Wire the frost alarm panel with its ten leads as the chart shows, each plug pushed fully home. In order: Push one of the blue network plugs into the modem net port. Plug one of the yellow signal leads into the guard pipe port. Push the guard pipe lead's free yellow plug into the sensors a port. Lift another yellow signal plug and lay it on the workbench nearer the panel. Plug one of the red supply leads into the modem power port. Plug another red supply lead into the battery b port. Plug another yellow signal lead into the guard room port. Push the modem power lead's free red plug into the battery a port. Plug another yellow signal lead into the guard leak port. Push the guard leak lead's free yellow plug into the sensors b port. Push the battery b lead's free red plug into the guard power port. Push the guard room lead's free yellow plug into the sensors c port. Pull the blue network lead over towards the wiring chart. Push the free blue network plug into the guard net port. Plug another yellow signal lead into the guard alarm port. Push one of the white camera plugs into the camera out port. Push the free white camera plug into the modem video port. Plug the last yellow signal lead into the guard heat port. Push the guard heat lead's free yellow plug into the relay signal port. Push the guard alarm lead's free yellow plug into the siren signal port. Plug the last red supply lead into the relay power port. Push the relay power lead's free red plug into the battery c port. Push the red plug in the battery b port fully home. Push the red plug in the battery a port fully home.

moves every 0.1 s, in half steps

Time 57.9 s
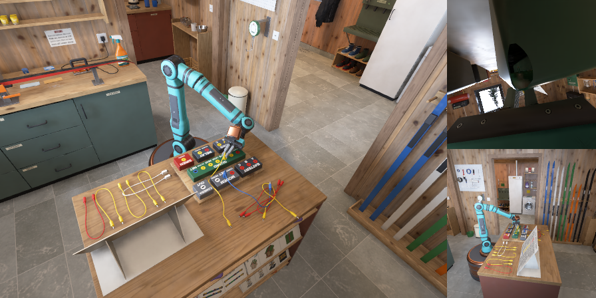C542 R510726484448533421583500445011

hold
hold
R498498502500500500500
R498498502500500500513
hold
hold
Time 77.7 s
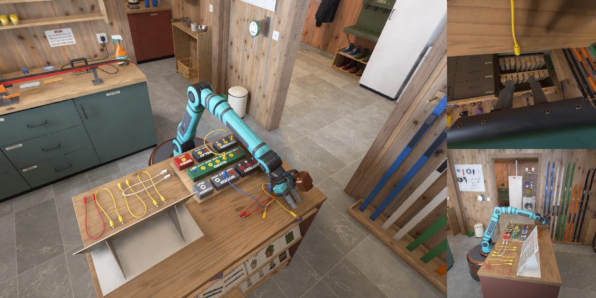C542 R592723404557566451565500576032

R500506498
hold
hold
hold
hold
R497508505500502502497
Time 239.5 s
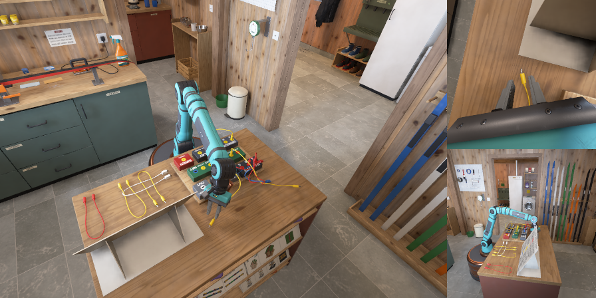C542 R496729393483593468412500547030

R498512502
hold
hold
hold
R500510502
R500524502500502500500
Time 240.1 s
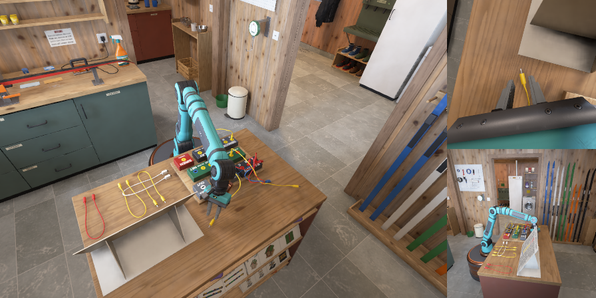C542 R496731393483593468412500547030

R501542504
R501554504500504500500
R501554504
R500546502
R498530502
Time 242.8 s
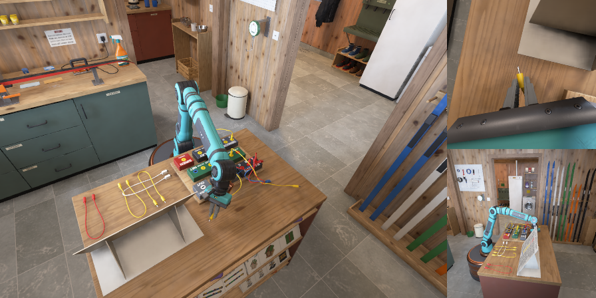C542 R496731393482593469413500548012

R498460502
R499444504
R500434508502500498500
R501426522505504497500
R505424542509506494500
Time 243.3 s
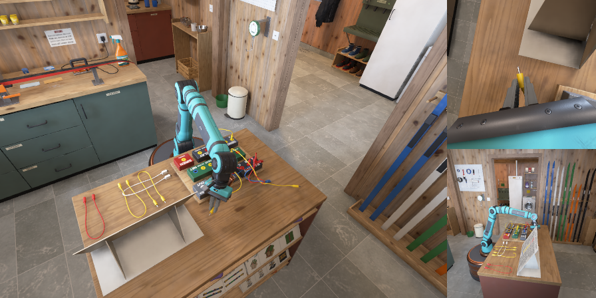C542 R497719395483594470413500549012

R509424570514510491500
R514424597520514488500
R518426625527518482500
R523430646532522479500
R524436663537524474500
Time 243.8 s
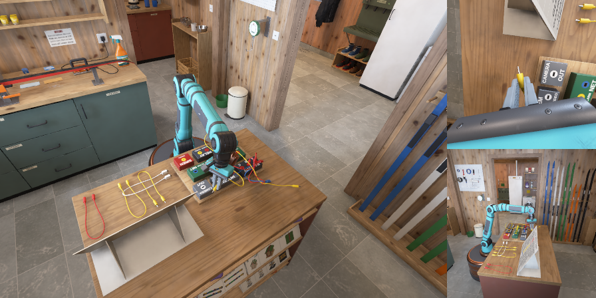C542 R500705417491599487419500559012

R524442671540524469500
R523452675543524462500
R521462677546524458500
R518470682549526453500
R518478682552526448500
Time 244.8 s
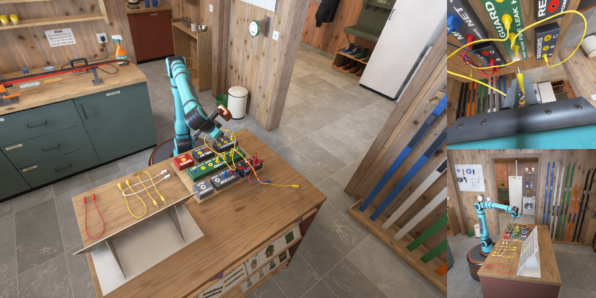C542 R509694489559571538445500584012

R517516656533536442500
R517542639528540447500
R517564619523542454500
R514584595515540462500
R511592571510536471500
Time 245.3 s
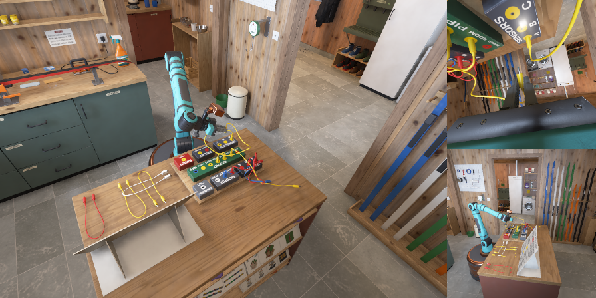C542 R512704514588540528470500595012

R506588548505526483500
R504576530502518489500
R501552516
R500534508
R499518504
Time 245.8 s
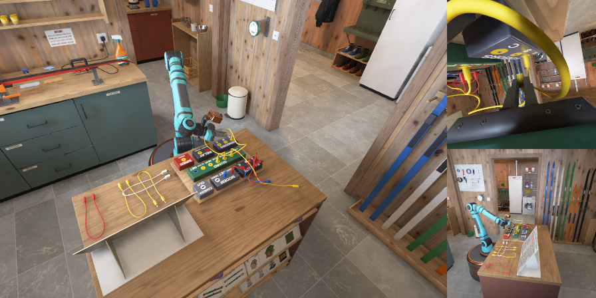C542 R513717519592533519480500598012

hold
R500504502
hold
hold
hold
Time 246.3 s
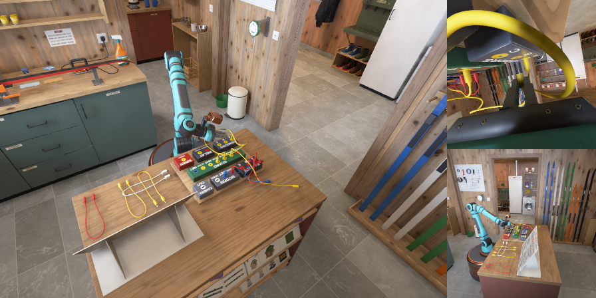C542 R513718519592533519480500598012

R498498502
hold
hold
hold
hold
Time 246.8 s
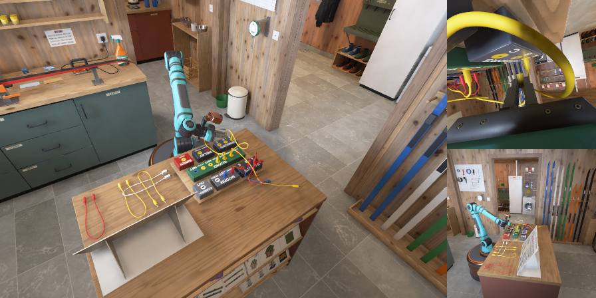C542 R513718519592533519480500598012

hold
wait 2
R500502502501500504500
R500508502500500508500
R500512502
R500514502
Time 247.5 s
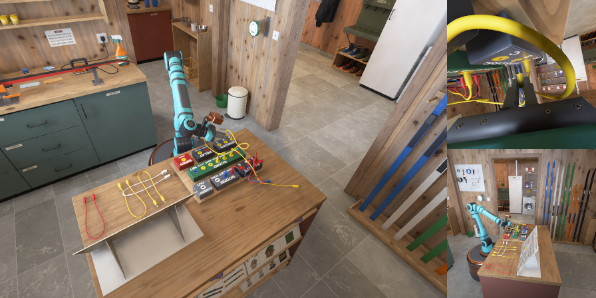C542 R513720519591537519480500598012

R498514502
R498514502
R498512502
R500512502
R500512502
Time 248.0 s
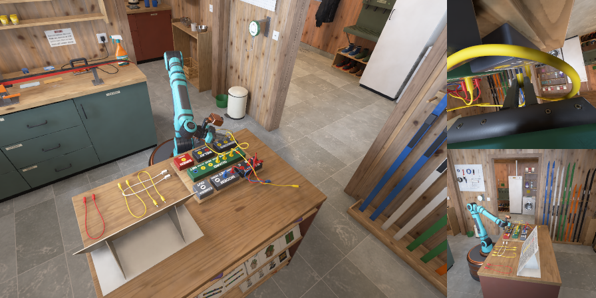C542 R513722519591537519480500598012

R500514502
R498514502
R498514500
R498514500
R498514500
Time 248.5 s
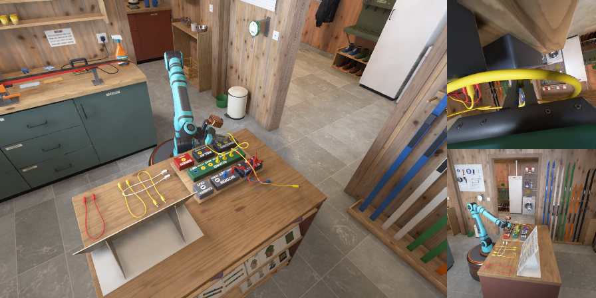C542 R513725519591536519480500598012

R500518500
R500520500
R500520500
R500520500
R500500500500500502500
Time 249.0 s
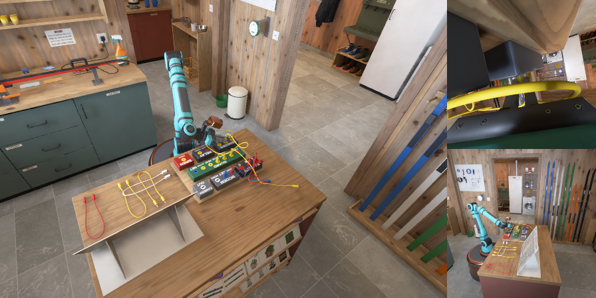C542 R513726519592534519480500598012

hold
hold
R500500500498500502500
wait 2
R498500500498502502500
hold
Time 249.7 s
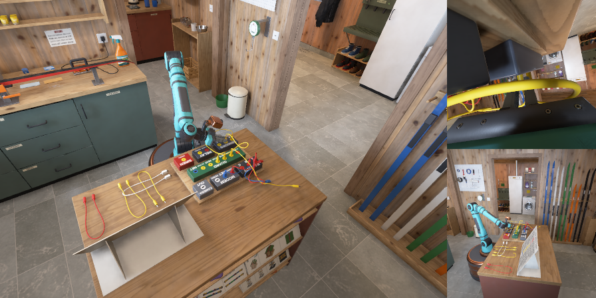C542 R513726519591536519480499598012

hold
hold
R498498500
R498498500498500502512
hold
hold
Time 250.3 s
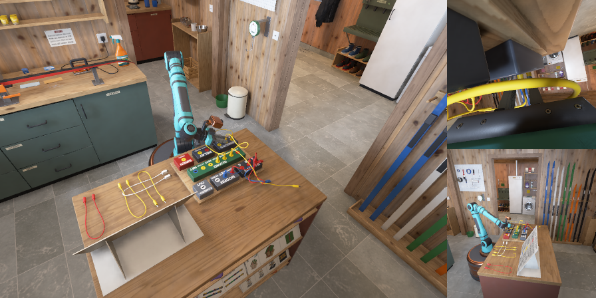C542 R513726519591536519480500598024

R500496502
hold
R500498502
R498500502
R495498503
R488494501
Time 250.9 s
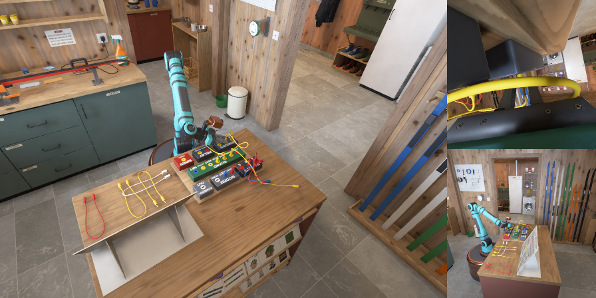C542 R513726519591537519480500598024

R477486499
R469478496
R460464496
R456450495500500502500
R458430497501504504500
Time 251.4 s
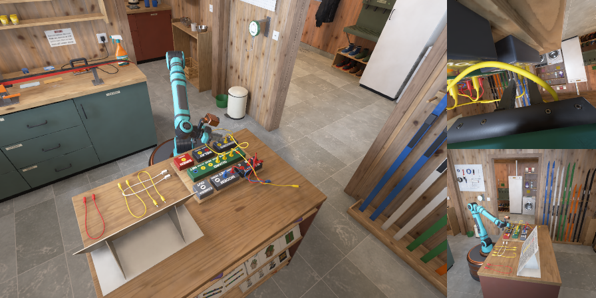C542 R506721518591537519480500598024

R467414497500508508505
R481392498497520517500
R494376499495530526500
R504364501498544539500
R508360500500554547500
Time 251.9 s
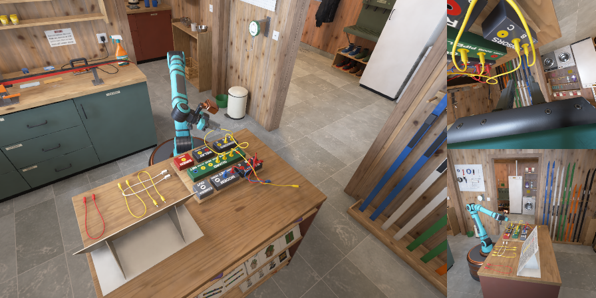C542 R503701517587550505494499600029

R512372498502560549500
R515390495504562546500
R518408490507560542500
R527426484508562537500
R536442478511562530500
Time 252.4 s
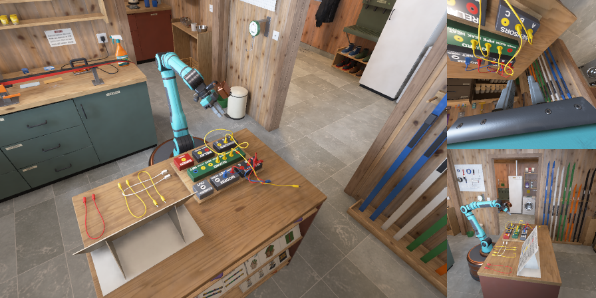C542 R506679516561576477536499593029

R546458474512564528500
R560474465516572525500
R573490458517578523500
R588504451521588520500
R597514447524594517500
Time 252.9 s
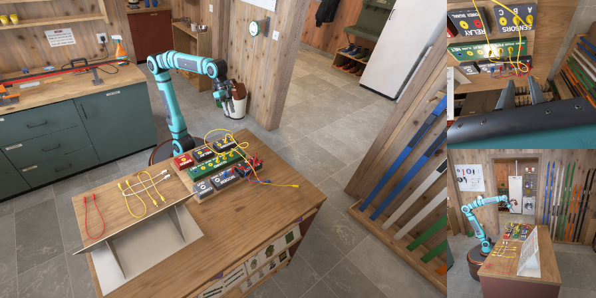C542 R518674509530588463577500564029

R603524446525598513500
R603534448526600507500
R600544452523600501500
R597552455520602496500
R593560456516602490500
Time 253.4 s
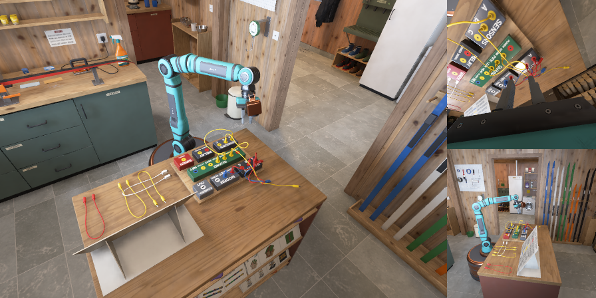C542 R539681498501595470600499499029

R591568456512602487500
R589572457509602486500
R587574457507602484500
R581574458503596483500
R571576460501586484500
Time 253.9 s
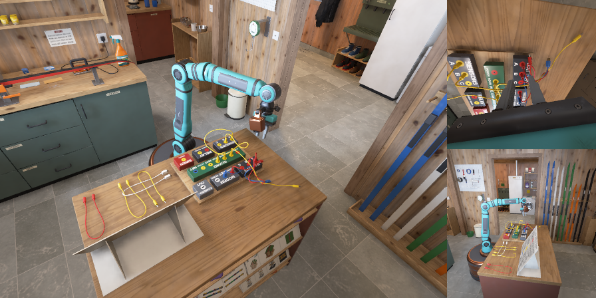C542 R558696489492598479574492433029

R552576465499570486500
R534578466500556490500
R515572472499536494500
R501564477499522496500
R493546487
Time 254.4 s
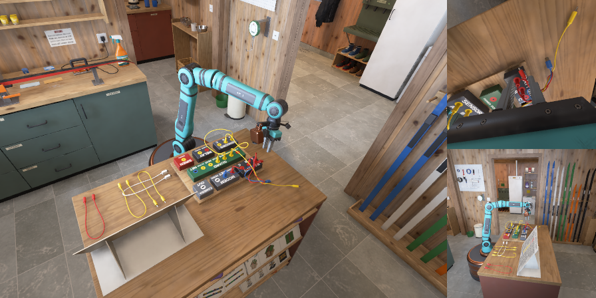C542 R565712482491598482543488410029

R490530492
R491516496
R493508497
hold
R498500500
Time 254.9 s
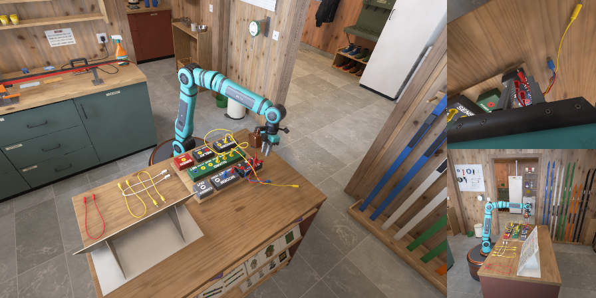C542 R564717481491598482541487410029

hold
hold
hold
R496504501
R494514501502500498500
R494532501501502496500
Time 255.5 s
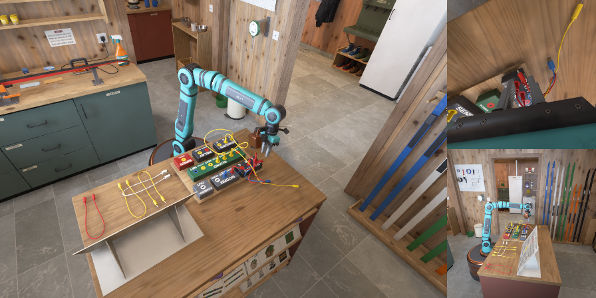C542 R564718480491598482541487410029

R492544500503504495500
R489550498503504495500
R487544495503502495500
R482532492
R481520488502500498500
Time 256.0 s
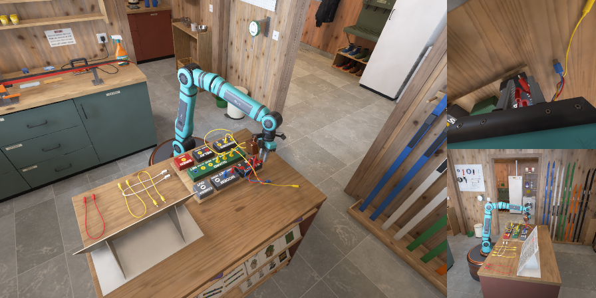C542 R562727479494599485539488409029

R481512488
R483506489
R489502494
R491498498
hold
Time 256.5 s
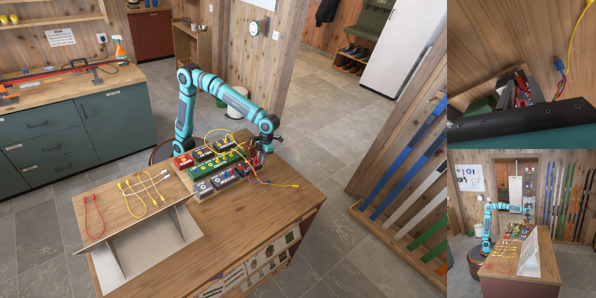C542 R560729477495599485539488409029

R496498501500500500471
hold
hold
hold
R498494500
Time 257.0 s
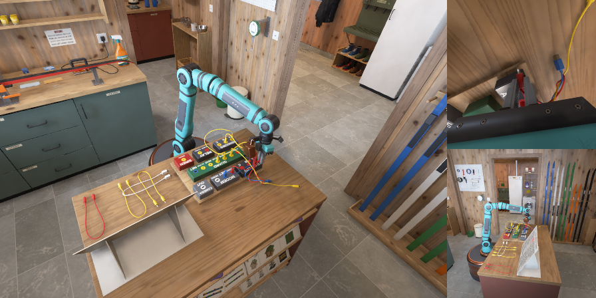C542 R559729477494599485539489409012

R498488500
R498480500
R498466502
R498454502
R498454502
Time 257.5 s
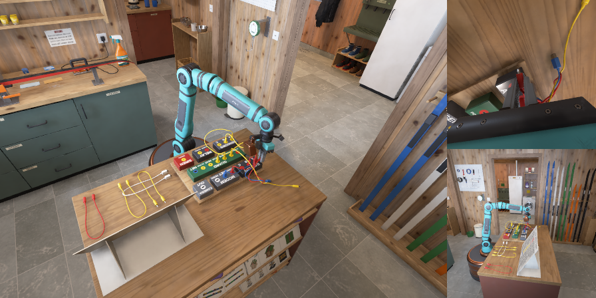C542 R559726477494599485539489409012

R498460502
hold
hold
hold
hold
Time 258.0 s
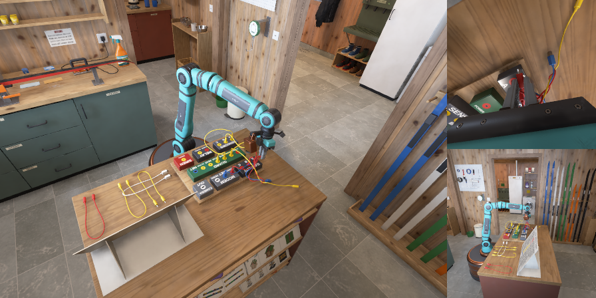C542 R559721477494599485539489409012

R495494505497500505500
R492490512495498513500
R487486525489496527500
R481484535486492542500
R473482545479490556500
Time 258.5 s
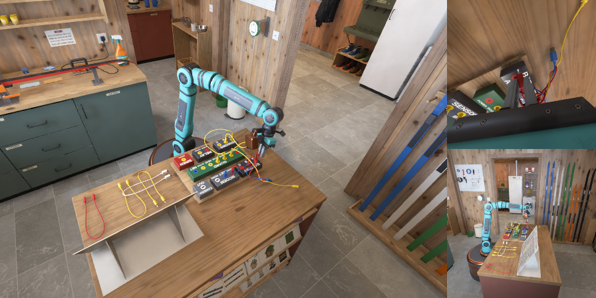C542 R558719480483597480542489410012

R464480551474488569500
R452482555467486576500
R444484555464484579500
R435490549461484578500
R431494541462484571500
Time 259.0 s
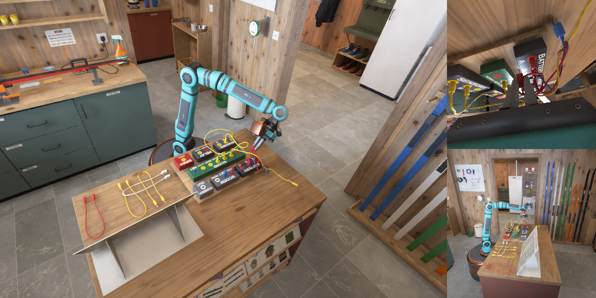C542 R549717490443571457556495417012

R430500535464486563500
R433504531468488552500
R436506524474490542500
R439508519478492533500
R446508514483494524500
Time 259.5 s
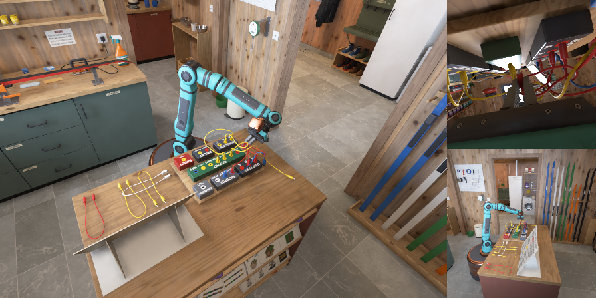C542 R537717495429538441564499423012

R453508512485496517500
R465504507490496512500
R477502505
R486500503497500505500
R493500504498500502500
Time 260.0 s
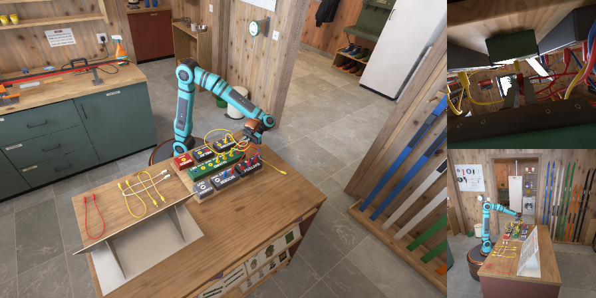C542 R529719497427524436566500425012

R495498503
hold
hold
hold
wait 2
R496502501500498498500
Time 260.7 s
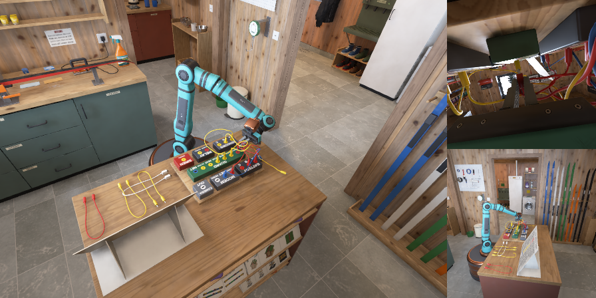C542 R529719497427523436566500425012

R496506501504492497500
R496510501503490495500
R496512501
R496512501502496498500
R498512500
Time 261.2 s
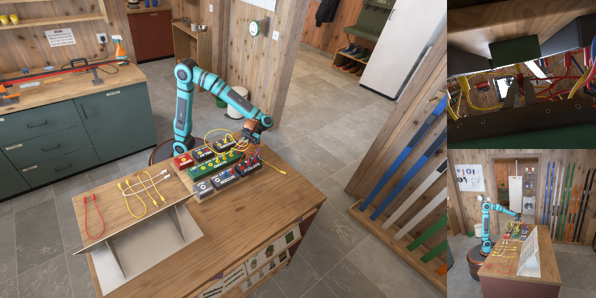C542 R528721497431526433570500428012

R498512502
R498512502
R496512503
R496512501
R496514503
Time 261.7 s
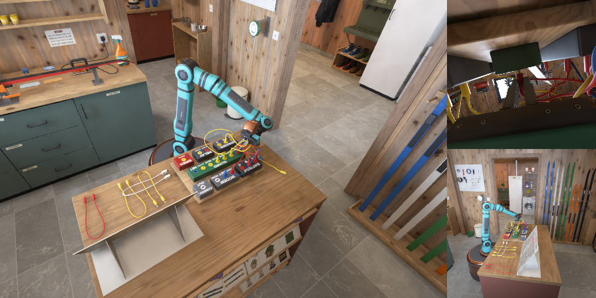C542 R529724497431526432570500429012

R496514503
R496516503
R496518503
R496522503
R496518503
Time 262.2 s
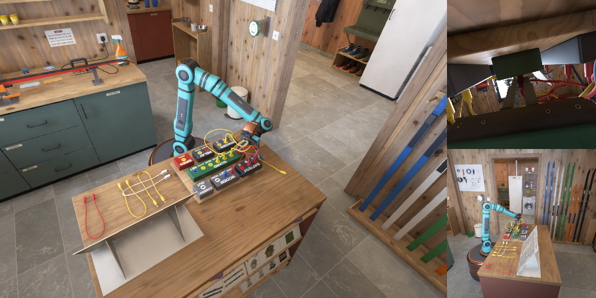C542 R529726497431525432570500429012

R498498502502500500500
hold
hold
hold
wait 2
R497498505502500498500
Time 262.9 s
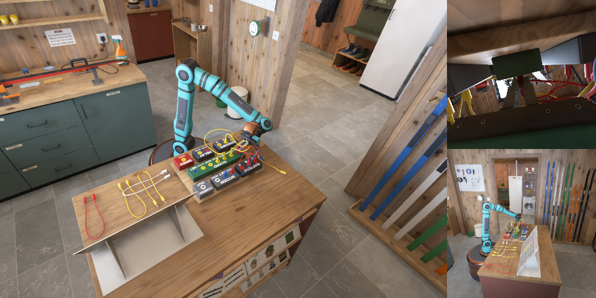C542 R529726497431525432570500429012

hold
hold
hold
R499496504
R499496504502502500512
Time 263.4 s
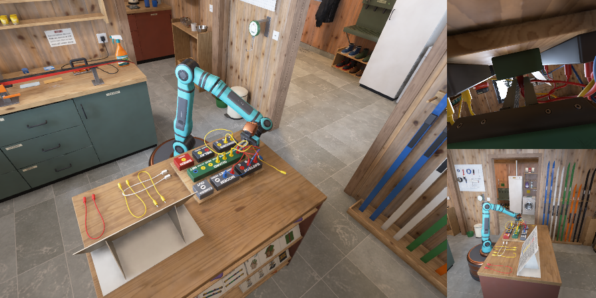C542 R529726497431526432570500429012

hold
hold
R498498500500500500500
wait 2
R498498502
R504494507
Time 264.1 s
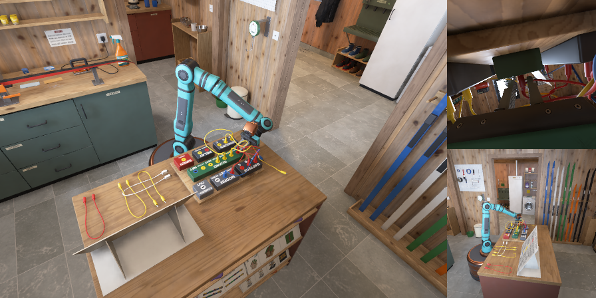C542 R529726497431526432570500429024

R509488512
R519476523
R527464529
R529442533500498500500
R529420531504492497500
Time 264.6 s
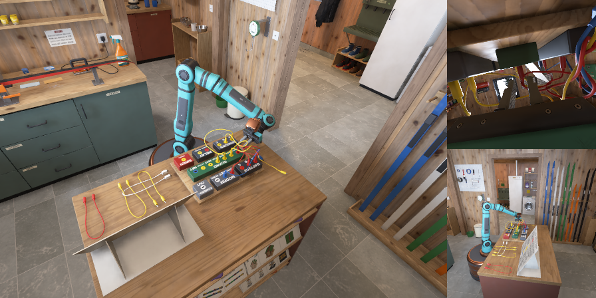C542 R532722501431526432570500429024

R521396524511480492500
R515378515517466484516
R505366505530448477500
R502358502541432473500
R500358502555416472500
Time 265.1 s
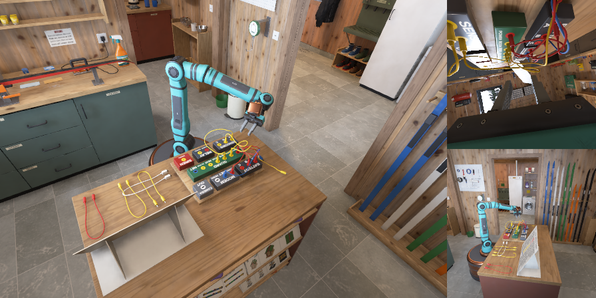C542 R536698504453544423586502448040

R501360504563406477500
R508372507562400485500
R515388505555400490500
R531414500546398496500
R546440494535396503500
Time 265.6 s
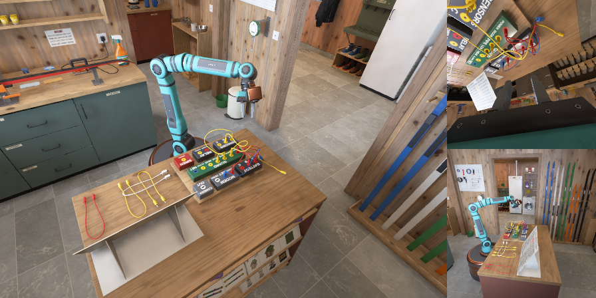C542 R539674504507578437599502513040

R563468487526392505500
R575492480517390505500
R584510474511388504500
R590522473507388503500
R592528472505386503500
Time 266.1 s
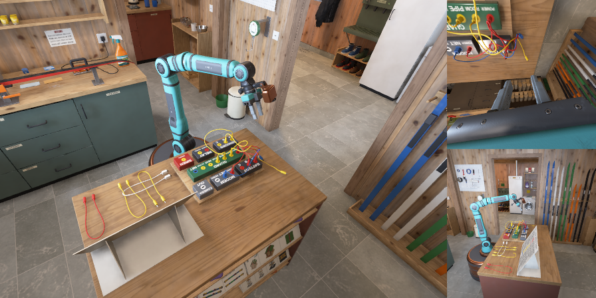C542 R553672501540586468562501578040

R594532472505382503500
R596532470503378505500
R593536468503376505500
R590538469502376508500
R579546467499378513500
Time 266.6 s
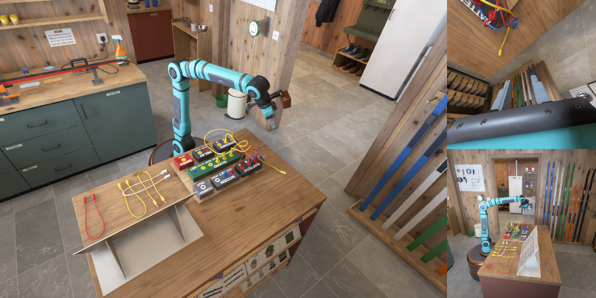C542 R572679495546589508483500598040

R566554466494380518500
R553570462485382524500
R538582459474386530500
R527594453461390531500
R522600450451392529500
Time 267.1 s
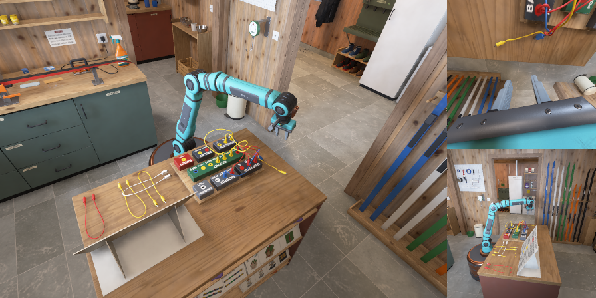C542 R584693487515597521416502554040

R519604447441394523500
R521604446438396515500
R523604446438400505500
R526600450440406498500
R524596458449420492500
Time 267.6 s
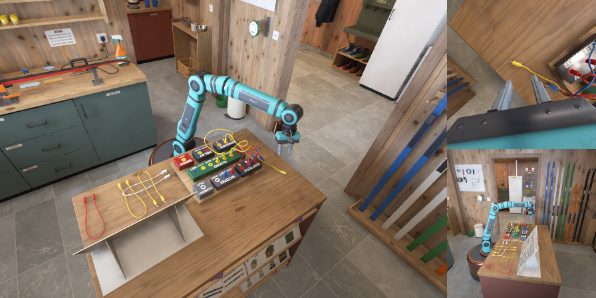C542 R589715476504599485401501484040

R520588469461436490500
R512572481474456491500
R508554488484474493500
R503536495491488496500
R500520498
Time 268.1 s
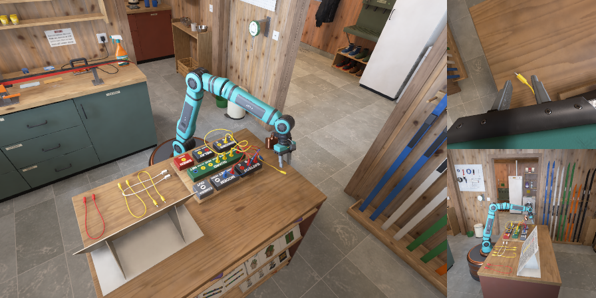C542 R592729471515594470411500454040

hold
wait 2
R498498502
hold
R498502502
R498510502
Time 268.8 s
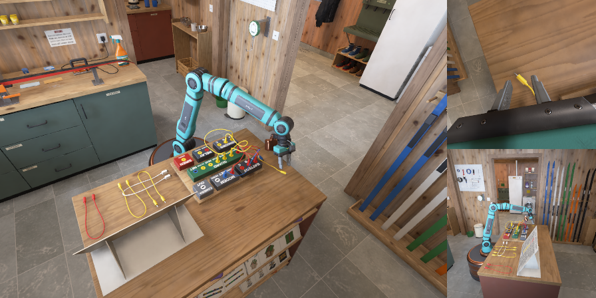C542 R592731471516594469412500453040

R498526502
R499544504
R499554504
R499552504
R498542502
